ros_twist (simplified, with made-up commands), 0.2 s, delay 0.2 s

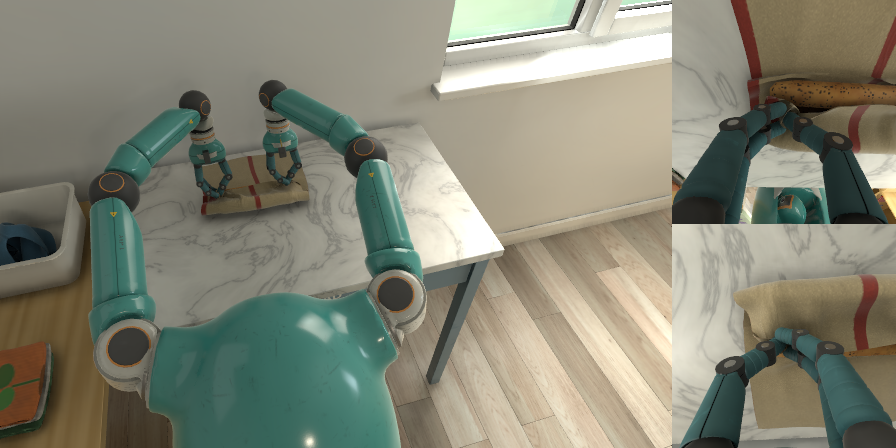R 611 -91 912, -20 -1 -98, -2 100 0, 0, tips 0 -6 145, 12 -1 145, -12 5 147. L 605 94 911, -22 -2 -97, 3 -100 1, 0, tips 0 7 146, 12 -5 148, -12 -4 147. Base. Camera -313 -28 1748, 65 -14 -75, -22 -98 0

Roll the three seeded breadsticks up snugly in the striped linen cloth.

right_twist: {linear: {x: 0.042, y: 0.001, z: -0.001}, angular: {x: 0.00, y: -0.02, z: 0.00}}
right_gripper: {position: 0.000}
right_thumb: {thumb_x: 0.000, thumb_y: 0.000, thumb_z: 0.000}
right_index: {index_x: 0.000, index_y: 0.000, index_z: 0.000}
right_middle: {middle_x: 0.000, middle_y: 0.000, middle_z: 0.000}
left_twist: {linear: {x: 0.042, y: 0.002, z: -0.006}, angular: {x: 0.01, y: -0.03, z: 0.00}}
left_gripper: {position: 0.000}
left_thumb: {thumb_x: 0.000, thumb_y: 0.000, thumb_z: 0.000}
left_index: {index_x: 0.000, index_y: 0.000, index_z: 0.000}
left_middle: {middle_x: 0.000, middle_y: 0.000, middle_z: 0.000}
cmd_vel: {linear: {x: 0.000, y: 0.000}, angular: {z: 0.00}}
